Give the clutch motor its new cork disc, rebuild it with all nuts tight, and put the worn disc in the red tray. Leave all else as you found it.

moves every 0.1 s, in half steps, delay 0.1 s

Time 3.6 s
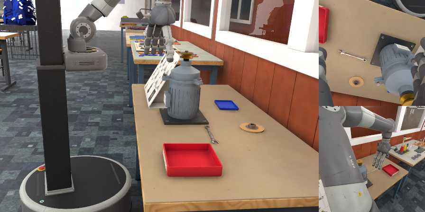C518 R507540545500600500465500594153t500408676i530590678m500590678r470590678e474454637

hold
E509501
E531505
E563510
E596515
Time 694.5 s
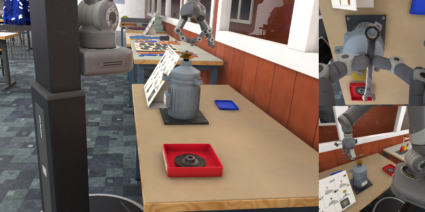C518 R540535603500600500600500505005t500484658i530595676m500512660r470595676e469417555

R500530476
R501528488498500502500
R500522496
R500518500
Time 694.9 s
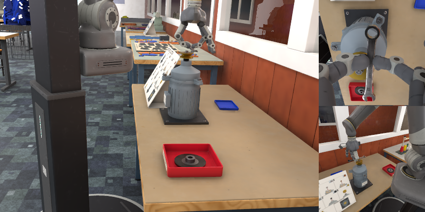C518 R540541599499600500600501506005t500484658i530595676m500512660r470595676e470417554

R500514500t500504498i500499500m500494497
Rt500501499i500499500m500498499
Rt500499500i500501500m500501500
Rt500498500i500501500m500502500
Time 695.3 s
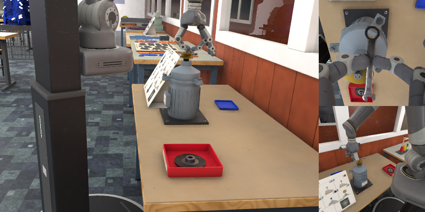C518 R540543598499600500600501506005t500483658i530594676m500512660r470595676e471418556

Rt500496500m500504500
Rt500494500i500503498m500507500r500504498
Rt500493500i500516491m500509500r500515492
Ri500517490r500517491
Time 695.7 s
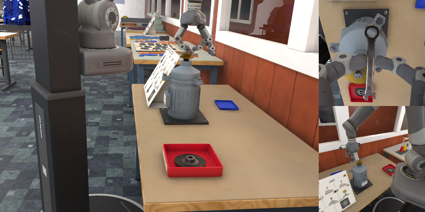C518 R540543598499600500600501506014t500479658i530597676m500516660r470596675e471418556

Ri500516490r500520487
Ri500515489m500502500r500516488
Ri500512490r500512491
Ri500509493
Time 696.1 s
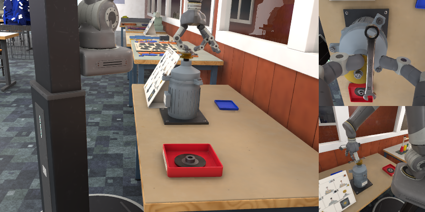C518 R540543598499600500600501506024t500475658i530618663m500522660r470619661e471418556

R500498500i500505496r500504497
R500488500
R500476500
R500470500
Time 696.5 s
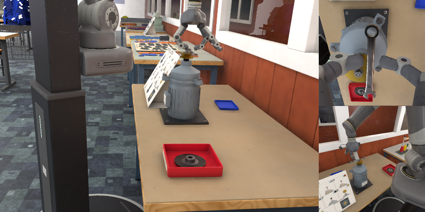C518 R540541599499600500600501506024t500475658i530625657m500522660r470624657e471418555

R500474500
R500484500
hold
hold
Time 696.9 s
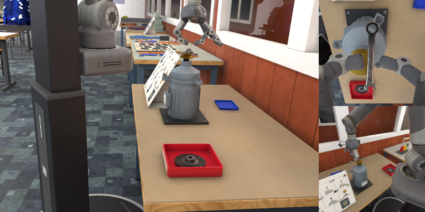C518 R540537599499600500600501506024t500475658i530625657m500522660r470624657e469416553

hold
Rt500498502i500498501m500503502r500499501
Rt500484514i500490508m500517513r500491508
Rt500462521i500482513m500542520r500479515
Rt500445517i500472517m500556516r500474517
Rt500447506i500474515m500550506r500479513
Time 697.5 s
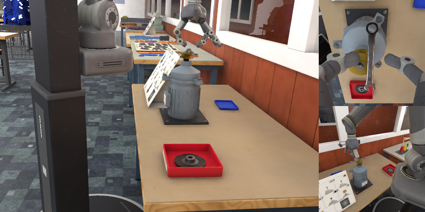C518 R540537599499600500600501506054t500462671i530616664m500539673r470617664e469416553

Rt500468499i500483509m500529498r500484508
Rt500482496m500513497
Ri500497501
Rt500495498m500503499
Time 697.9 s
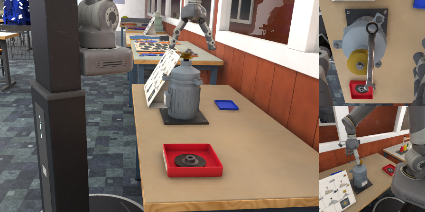C518 R540537599499600500600501506151t500413678i530592678m500587679r470595677e469416553

R500504504t500506499i500491500m500492500r500490500
R499512514t500511500i500488500m500488500r500487500
R496518520t500511500i500489500m500489500
R496520522t500509499i500490499m500490499r500490499
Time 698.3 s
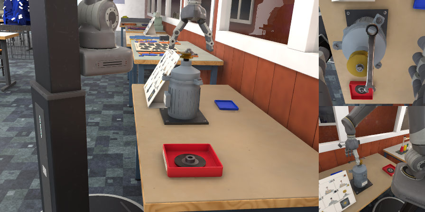C518 R540538600499600500600501506145t500414677i530583679m500582679r470582679e470417554

R497514516t500507499i500489499m500489499r500489499
R499506506t500507500i500489500m500489500r500489500
Rt500507500i500488500m500488500r500488500
Rt500507499i500488500m500487500r500487500
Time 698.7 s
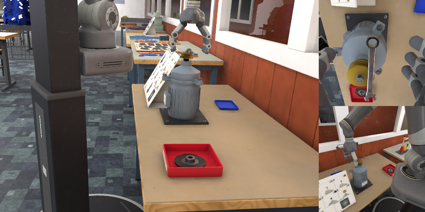C518 R539541603499600499600501506122t500424676i530569678m500569678r470569678e471418557

R500500500t500508499i500488500m500488500r500488500
Rt500508499i500488500m500488500r500488500
Rt500509500i500488500m500488500r500488500
Rt500510500i500488500m500488500r500488500
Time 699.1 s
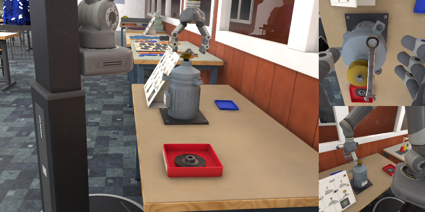C518 R539541603499600500600501506099t500433676i530556678m500555678r470555678e471418557

Rt500511500i500488500m500488500r500488500
Rt500511500i500488500m500488500r500488500
Rt500511500i500488500m500488500r500488500
Rt500512500i500488500m500488500r500488500
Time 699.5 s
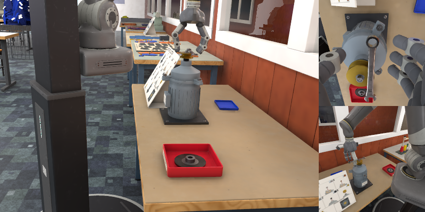C518 R539541603499600500600501506074t500443676i530541678m500541678r470541678e471418557

Rt500512500i500489500m500489500r500489500
Rt500512500i500495500m500495500r500495500
Rt500512500i500495500m500496500r500496500
Rt500512500
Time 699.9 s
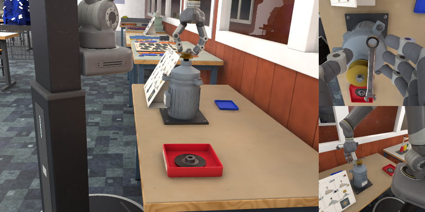C518 R539541603499600500600501506049t500456676i530529678m500528678r470529678e471418557

Rt500512500i500498500r500498500
Rt500502500i500498500m500498500r500497500
Rt500502500i500499500m500499500r500499500
Rt500501500
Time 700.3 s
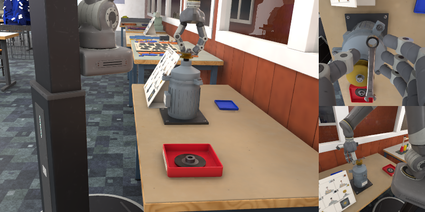C518 R539541603499600500600501506035t500468676i530527678m500526678r470527678e471418557

Rt500505499i500498500m500498500r500499500
Rt500501500i500501500m500501500r500501500
Rt500503499i500499499m500499499r500499499
Rt500502500i500501500m500501500r500501500
Ri500501500m500501500
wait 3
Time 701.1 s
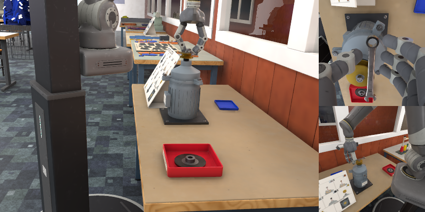C518 R539541603499600500600501506031t500472675i530526678m500526678r470526678e471418557

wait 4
R502502498500498498500
R502506498502496498500t500503500i500496500m500496500r500496500
Rt500504500
Ri500496500m500496500r500495500
Rt500504500i500496500m500496500r500495500
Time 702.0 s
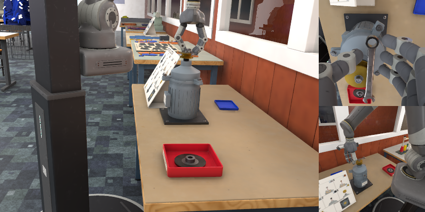C518 R540542603500600500600500507029t500473675i530525678m500525678r470525678e471418557

Rt500504500i500496500m500496500r500495500
Rt500504500i500496500m500496500r500495500
Rt500504500i500496500m500496500r500495500
Rt500504500i500496500m500496500r500495500
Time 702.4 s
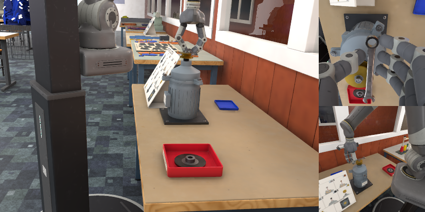C518 R540542603500600500600500507020t500477675i530520678m500520678r470519678e471418557

Rt500504500i500496500m500496500r500495500
Rt500504500i500495500m500496500r500495500
Rt500499500i500501500m500496500r500499500
Ri500501500m500496500r500501500
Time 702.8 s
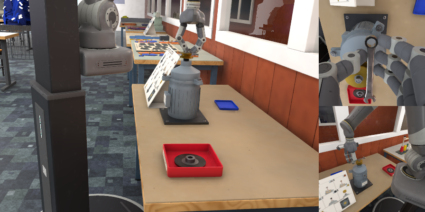C518 R540542603500600500600500507011t500480676i530516678m500515678r470514678e471418557

Rm500495500
Rt500505499i500497499m500499500r500497499
Rt500513496i500493498m500496498r500492498
Rt500519492i500489496m500493496r500489496
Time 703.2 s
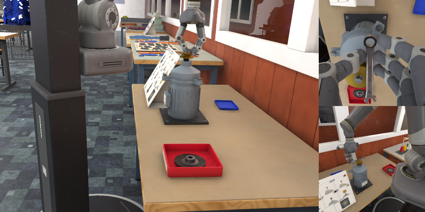C518 R540542603500600500600500507010t500479676i530517678m500512679r470515678e471418557

Rt500519492m500491496r500490496
Ri500489496m500491496r500490496
hold
hold
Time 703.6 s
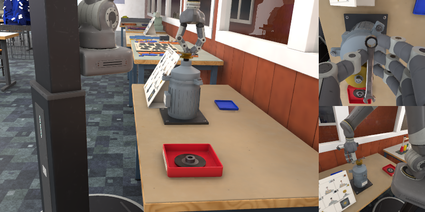C518 R540542603500600500600500507007t500482675i530515678m500512678r470513678e471418557

R500490500
R500482502
R491480507500496498500
R478482516500492498500
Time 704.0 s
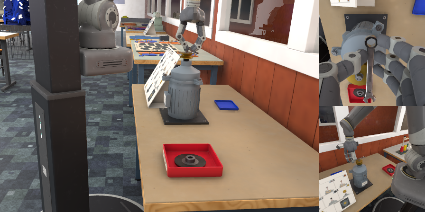C518 R540539603500600501600500508007t500482675i530515678m500512678r470513678e470418556

R461488530498484496500
R446496543499476494500
R435500552501470494500
R433500554503470494500
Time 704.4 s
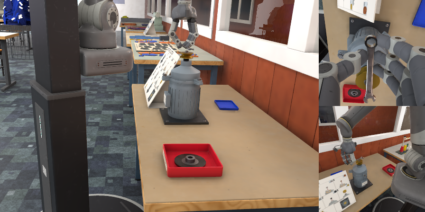C518 R530537611504600501597496522007t500482675i530515678m500512678r470513678e466416554

R443502547503476494500
R456504536500482496500
R474512522500490498500
R489518509
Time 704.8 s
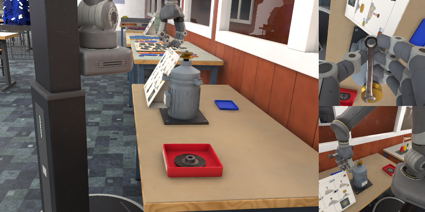C518 R519538620507600503592492538007t500482675i530515678m500512678r470513678e462415553

R496512502
hold
hold
hold
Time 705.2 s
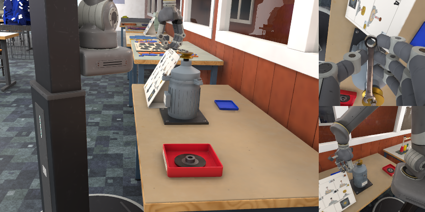C518 R518540621508600503592492539007t500482675i530515678m500512678r470513678e462416554

R504500496502496500500
R507500495502494498500
R507498493
R507500495
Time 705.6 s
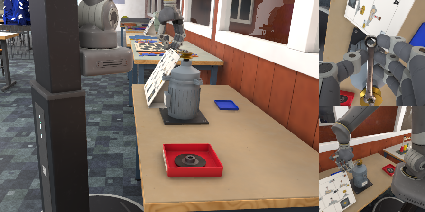C518 R518540620508600504591491541007t500482675i530515678m500512678r470513678e462415554

R507500495
R505500494
R503500494
R505500494
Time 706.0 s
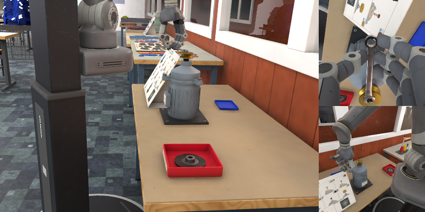C518 R519540619508600504591491541007t500482675i530515678m500512678r470513678e463415553

R505500494
R505498494
R502498498
hold
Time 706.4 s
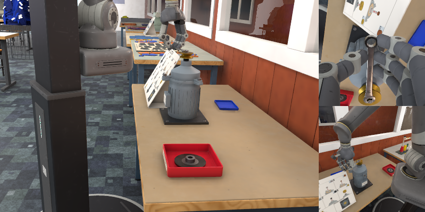C518 R521540618508600504591491541007t500482675i530515678m500512678r470513678e463415553

hold
hold
R502500496
R505500494
R505500494
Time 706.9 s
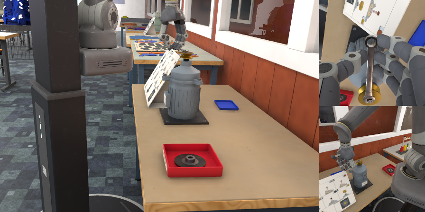C518 R521540618508600504591491541007t500482675i530515678m500512678r470513678e463415553

R505498494
R505498494
hold
R504500498500502500500
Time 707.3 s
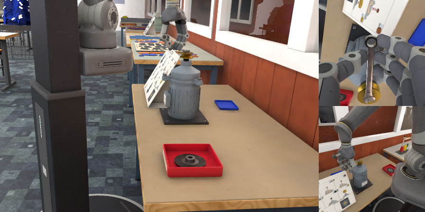C518 R522540617508600504591491541007t500482675i530515678m500512678r470513678e463415552

R508500501500506500500
R512500503500510500500
R516500505500514500500e500506518
R522500506500520500500
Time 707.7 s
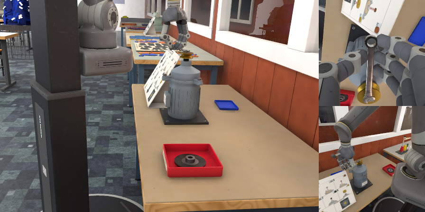C518 R523540617508600504593491537007t500482675i530515678m500512678r470513678e463415553

R526498506500524500500
R530500505500526500500
R532500505498526500500
R530500503500526500500
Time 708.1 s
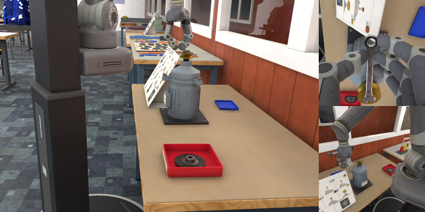C518 R527540619508600503597491523007t500482675i530515678m500512678r470513678e465417558

R530498503500524498500
R526498500500522498500
R524500500500518498500
R518500500500512498500
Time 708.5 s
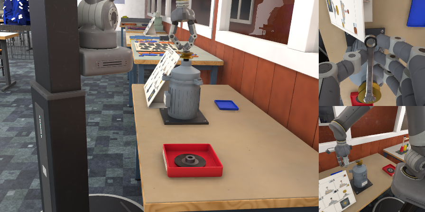C518 R533540620509600501600491502007t500482675i530514678m500512678r470513678e466419562

R514498499500508500500
hold
hold
hold
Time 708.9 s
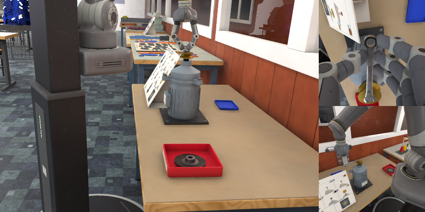C518 R536540620508600500600492495007t500481675i530514678m500512677r470513678e467420563

R508500499500504498500
R510500497500506498500t500517493r500489496
R510498499
R506498499
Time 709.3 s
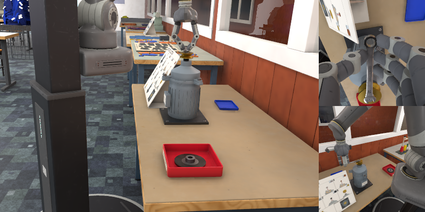C518 R536540620509600500599491492007t500481675i530514678m500512677r470512678e467420564

hold
R504500498
R504500498500502500500
R508500499500504500500
R512498497500506500500
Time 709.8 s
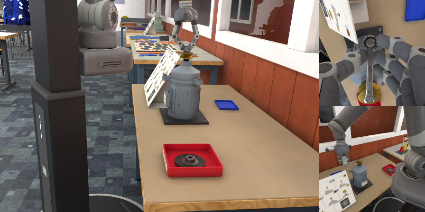C518 R537540620509600500599491491008t500481676i530514678m500512677r470512678e467420564

hold
hold
hold
R508500499500504498500
R512500497500508498500
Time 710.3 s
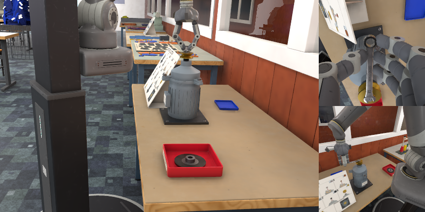C518 R537540620508600499599492489008t500481676i530514677m500512677r470512678e468420565

hold
hold
R510498497500504500500i500493497
R514498497500506500500
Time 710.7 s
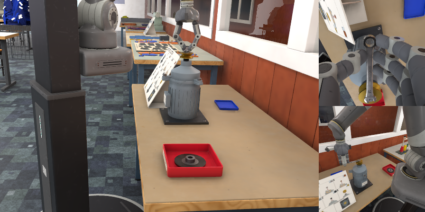C518 R538540619509600499599491486008t500481676i530513677m500511677r470512678e468420565

hold
R512500497500502498500
hold
Rt500520492i500495498m500495498
R508498499500500498500
R500498500500492498500
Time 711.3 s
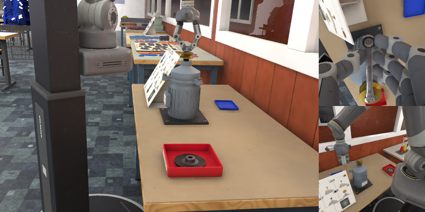C518 R539540619508600499598492483008t500479676i530512677m500510677r470511678e468421566

R490500499500482498500
R488500501500484498500
R488498501500490500500i500491497m500493497
R492498503500494500500
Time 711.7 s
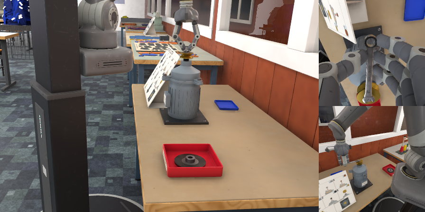C518 R537540620509600500599491492008t500481676i530515678m500512677r470512678e467420564

R495500506
R497500506
hold
R500500500
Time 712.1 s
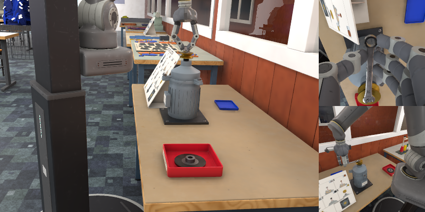C518 R536540621509600500599491495008t500481676i530515678m500512677r470512678e467420564

hold
hold
R498500504
R497500510
R497498514
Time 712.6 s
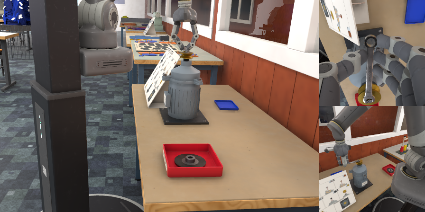C518 R536540621509600500599491495008t500481676i530514678m500512677r470512678e467420564

R497498514
R497498514
R497496514
R499478508
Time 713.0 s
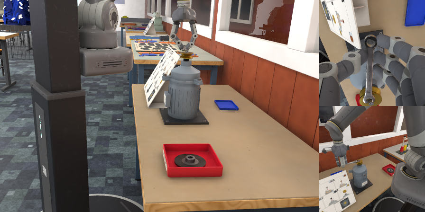C518 R535540624509600500599491495008t500481676i530514678m500512677r470512678e467421566

R504458500
R513454491502498502500
R524464482
R541484470
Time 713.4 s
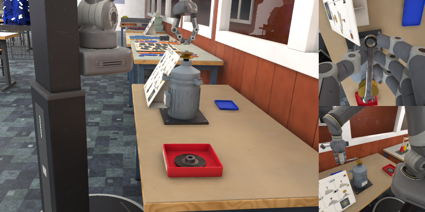C518 R537532624509600501600491496008t500481676i530514678m500512677r470512678e466419563

R554500459
R563518446502498502500
R566534436
R563546430502498502500
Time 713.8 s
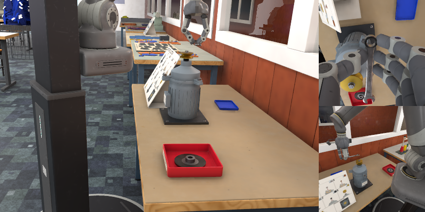C518 R549534614508600502600493496008t500481676i530514678m500512677r470512678e471420562

R557548427
R547550422502498500500
R540552417502498502500
R532552415502498502500
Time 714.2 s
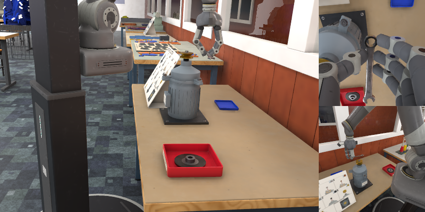C518 R560543599506600503600494498008t500481676i530514678m500512677r470512678e480422561

R526552414502498502500
R516550411502498500500
R509552408502498500500
R500556410502498502500
